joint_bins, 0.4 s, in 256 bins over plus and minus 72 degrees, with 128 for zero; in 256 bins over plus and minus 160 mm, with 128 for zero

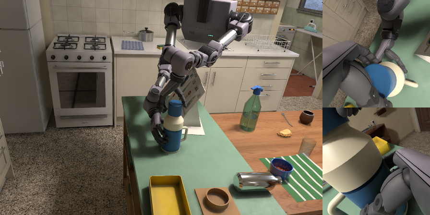R joints 35 -16 41 60 -37 -10, 637 100 899, 0 90 -43, 100 0 0, 86, tips 15 -1 125, 25 101 125, 5 98 126, -15 98 122, -38 93 107. L joints 59 -16 47 4 -101 -67, 638 102 1055, -6 41 -91, -13 90 41, 82, tips 15 2 124, 25 -96 125, 5 -96 125, -15 -95 122, -38 -93 108. Torso joints 556. Base. Camera 1598 484 1582, -80 -38 -46, -46 88 8

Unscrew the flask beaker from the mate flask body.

128 128 128 128 128 128 189 128 128 128 128 128 128 128 128 128 128 128 128 128 128 128 132 126 119 126 115 48 218 128 128 128 128 128 128 128 128 128 128 128 128 128 128 128 128 128 128 128
